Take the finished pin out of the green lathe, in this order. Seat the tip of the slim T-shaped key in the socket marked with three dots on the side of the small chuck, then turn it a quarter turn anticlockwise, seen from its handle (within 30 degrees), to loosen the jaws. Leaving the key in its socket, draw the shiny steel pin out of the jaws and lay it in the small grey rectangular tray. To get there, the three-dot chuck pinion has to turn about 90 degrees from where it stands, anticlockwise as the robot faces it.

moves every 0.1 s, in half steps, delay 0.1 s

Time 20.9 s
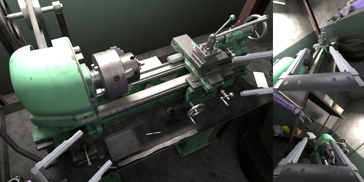C552 R563601337401507487486459590080e606593242 L476613294563507578573531439080e534593211

hold
L508516510497500503500
L519542525491502510494
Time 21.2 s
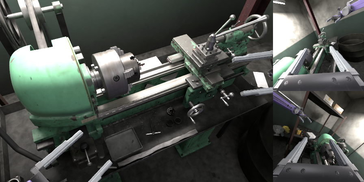C552 R563601337401507487486459590080e606593242 L476613294563507578573531439080e534593211

L530566540486504517500
L536582549482506525490
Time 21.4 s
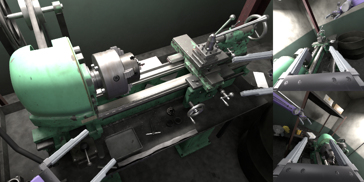C552 R563601337401507487486459590080e606593242 L479619297563513577570532437080e534593210

L537588552483506531500
L538588550482508535500
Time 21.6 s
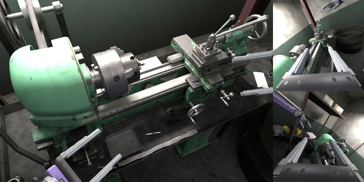C552 R563601337401507487486459590080e606593242 L483628303563524574566534433070e534593210

L534584547484510535500
L531580544486510536495
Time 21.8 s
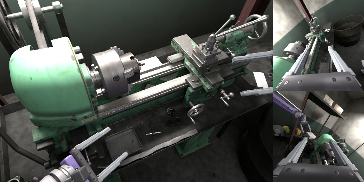C552 R563601337401507487486459590080e606593242 L487638308561537570558538428070e534593209

L530574540488512536500
L528570537490512535497
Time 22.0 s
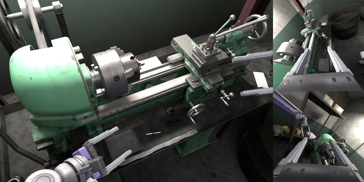C552 R563601337401507488486459590080e606593242 L490646313559548565550542424065e533593209

L526566537492514535500
L522564536494514536500
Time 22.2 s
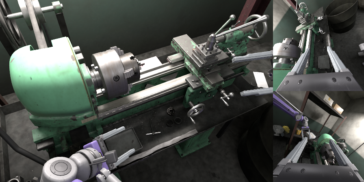C552 R564601337401507488486459590080e606593242 L493654317555557561541545420062e532593209

L523560534496516536500
L523558532496516536496
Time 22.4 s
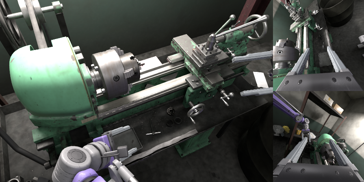C552 R563601337401507488486459590080e606593242 L496661321550566556530548418062e530593210

L521556532498516534500
L519554533498518534500
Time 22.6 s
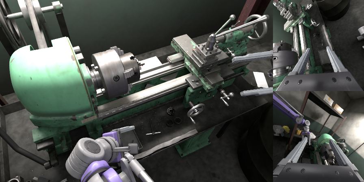C552 R563601337401507487486459590080e606593242 L498667324544573552518550415058e529593210

L519554531498520534500
L519552531501520533495
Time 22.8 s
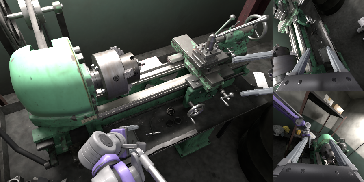C552 R563601337401507488486459590080e606593242 L501673328538578549505551414058e528593212

L519550531503518533500
L518550531503520533500
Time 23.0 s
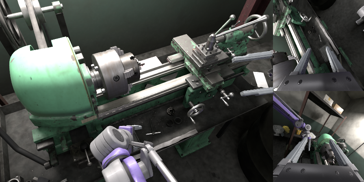C552 R563601337401507487486459590080e606593242 L503679331532582547492552415053e527593214

L518550531503520533500
L518548531505520532496
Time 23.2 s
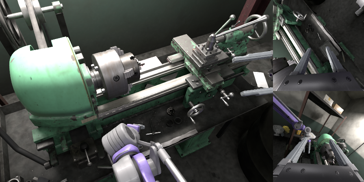C552 R564601337401507487486459590080e606593242 L505684335525585546479551416053e526594216

L519546531505522532500
L518546531505522532500
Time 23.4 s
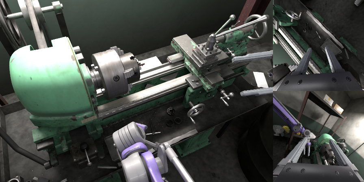C552 R563601337401507488486459590080e606593242 L507689338518587546467549420049e525594219

L518546531507522530500
L519546531507524530496
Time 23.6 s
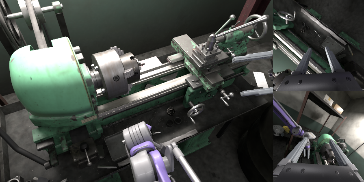C552 R563601337401507487486459590080e606593242 L509694342511588547454546424049e525595222

L519546531507524530500
L519546533508522528500
